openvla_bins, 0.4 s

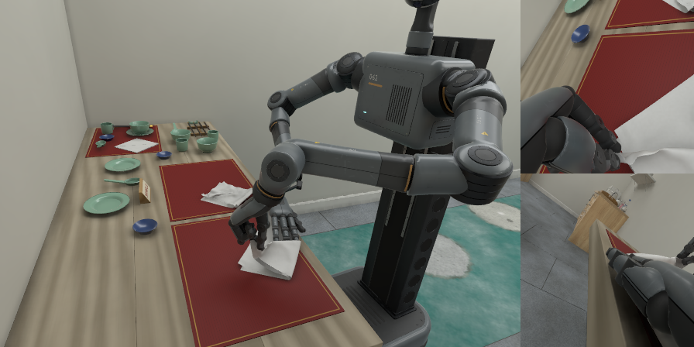R 70 199 959, 0 100 8, 12 8 -99, 28, tips 58 103 74, 33 143 96, 6 153 101, -22 144 97. L -9 161 737, 20 92 34, 93 -7 -36, 0, tips 15 -38 124, 24 -51 125, 6 -45 64, -14 -43 56. Base. Camera 1319, 5 -91 -42

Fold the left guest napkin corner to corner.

128 128 128 128 128 128 70 128 128 128 128 128 128 128 128 128 128 128 128 128 128 128 128 128 128 28 127 150 131 130 106 132 128 129 136 128 129 133 128 128 128
